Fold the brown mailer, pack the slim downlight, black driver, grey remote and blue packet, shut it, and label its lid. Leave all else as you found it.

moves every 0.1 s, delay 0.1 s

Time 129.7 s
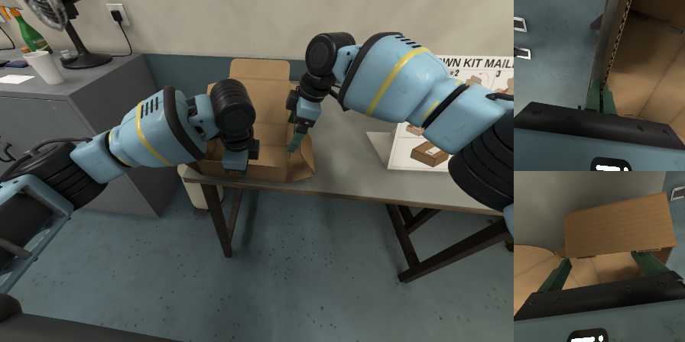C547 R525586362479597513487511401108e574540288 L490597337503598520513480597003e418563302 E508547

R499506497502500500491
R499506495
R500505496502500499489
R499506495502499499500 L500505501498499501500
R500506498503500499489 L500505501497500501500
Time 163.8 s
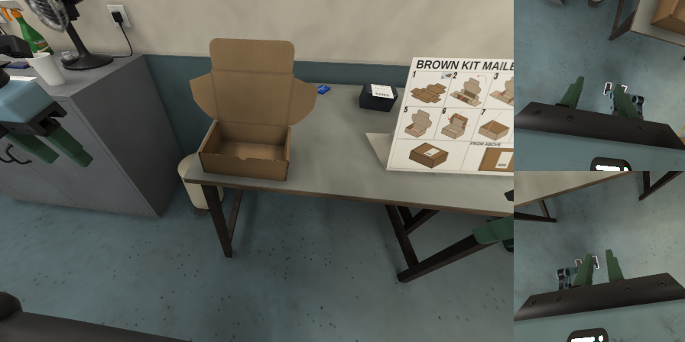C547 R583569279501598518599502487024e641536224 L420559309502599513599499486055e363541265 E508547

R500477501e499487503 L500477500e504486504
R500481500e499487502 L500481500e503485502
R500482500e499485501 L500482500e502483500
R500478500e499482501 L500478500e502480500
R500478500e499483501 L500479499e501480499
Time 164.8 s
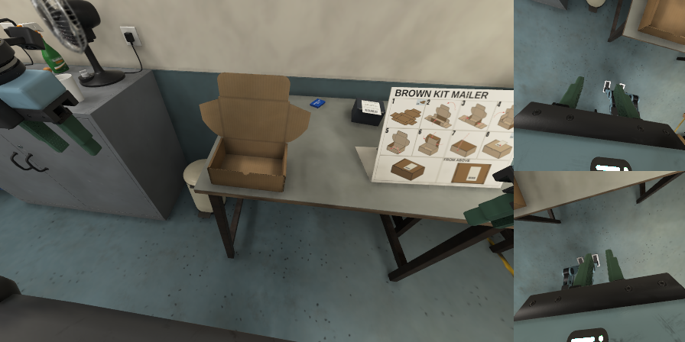C547 R584569286501598519599502487024e640542232 L421558316503599514599499486055e366545272 E508547

R499479499e498482499 L500480499e502480497
R499479500e497481498 L500479500e502479497
R500478500e497479497 L500477500e502477496
R500479500e497481497 L500479500e502478496
R500481500e496483498 L500482500e503480496
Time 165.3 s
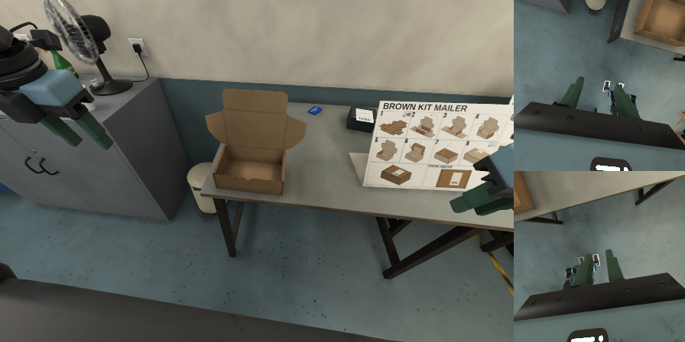C547 R585571293501598519599502487024e640545238 L422560322503599515599499486055e368547277 E508547

R500484500e496485497 L500484500e503482495
R500489500499500500500e496487495 L500489501499500500500e503483494
R500496501e496494497 L500497501e502488495
R500501502499500500500e497501500 L500502501499500501500
hold
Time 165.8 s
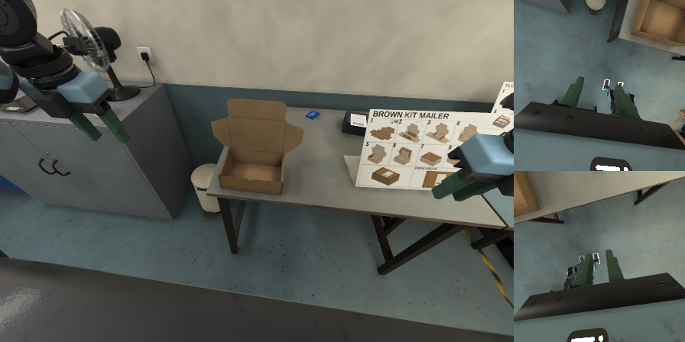C547 R586576303501598518599502487024e639552246 L423566332502599513599499486055e370551284 E508547

L500498501500500500500
hold
R500498499
B501500499
B505499494
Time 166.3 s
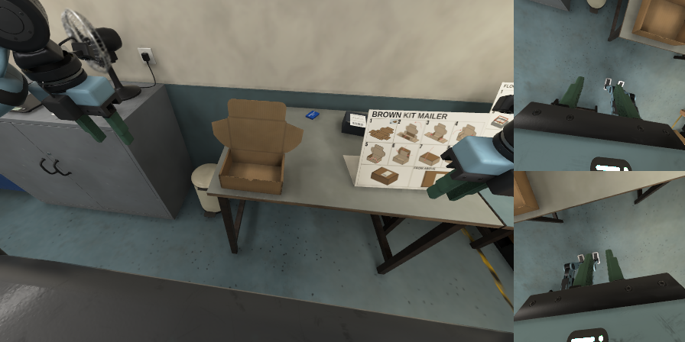C547 R586577303501598518599502487024e639552246 L423566332502599512599500486055e370551284 E508547

B511498486
B518496477
B525494468
B531492461
B537491453
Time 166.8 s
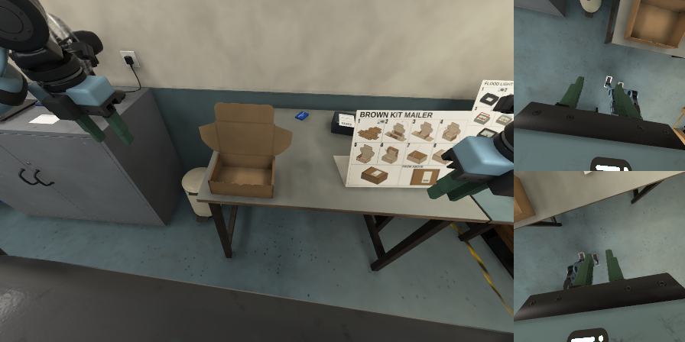C547 R586576303501598518599502487024e641552246 L423566333502599513599500486055e372551288 E508547

B542489446
B547488440
B551487435
B555485430
B558484425
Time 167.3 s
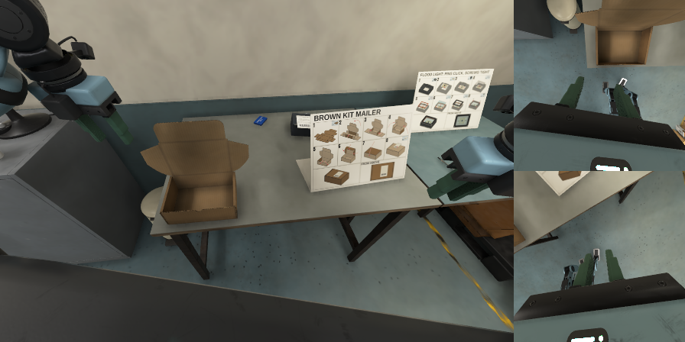C547 R586576303501598518599502487024e641552245 L423566332502599513599500486055e374551291 E508547

B561483421
B563482419
B564481418
B564481417
B564482416
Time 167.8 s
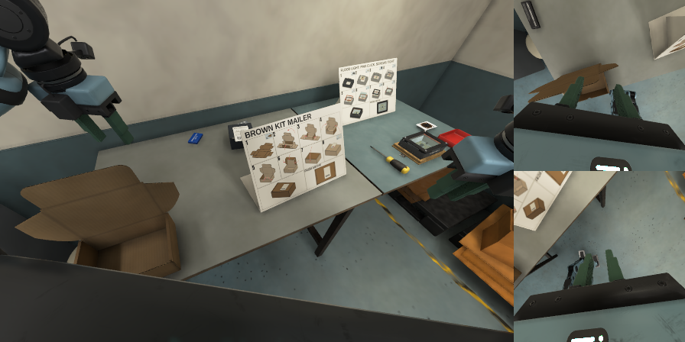C547 R586576303501598518599502487024e642552244 L423566332502599512599500486055e374551291 E508547

B564482417
B562482420
B560483423
B558484426
B554485430
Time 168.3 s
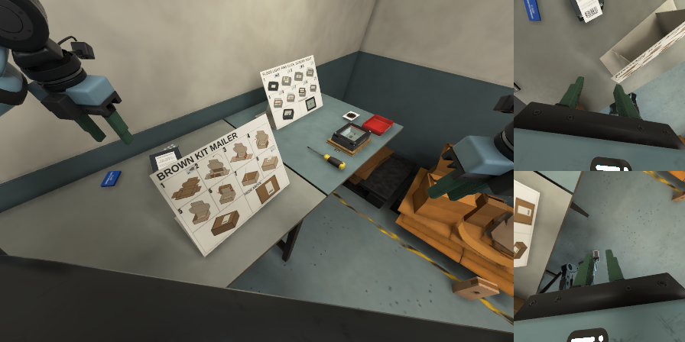C547 R586576303501598518599502487024e641552245 L423566332502599512599500486055e373551290 E508547

B550487435
B546488441
B541490448
B535491455
B529493462
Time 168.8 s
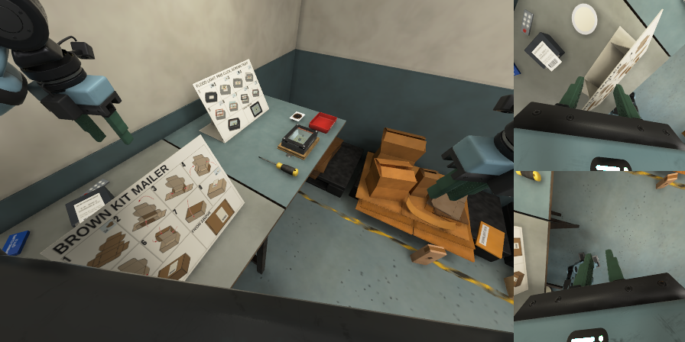C547 R586577303501598518599502487024e640552245 L423566332502599512599500486055e372551287 E508547

B523494470
B517496478
B510498487
hold
hold
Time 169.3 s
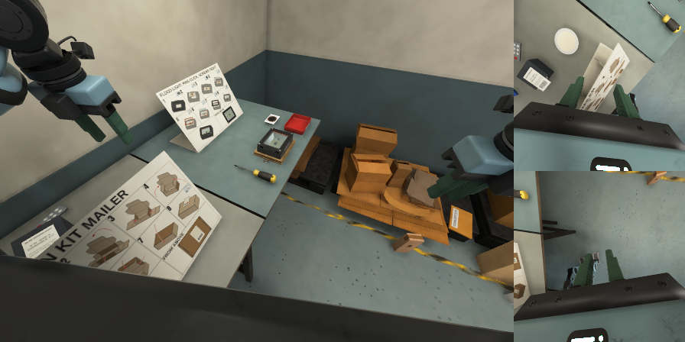C547 R586577303500598518599502487024e639552245 L423566332502599512599500486055e370551283 E508547

hold
hold
hold
hold
hold
